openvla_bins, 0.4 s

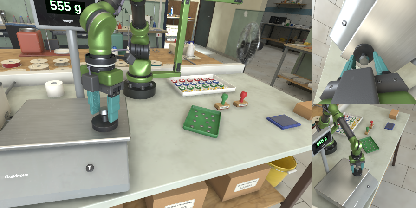R -138 22 484, -8 88 47, -86 -30 41, 54. Camera 412, 7 -87 -49

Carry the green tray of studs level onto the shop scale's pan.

130 112 120 128 128 128 147
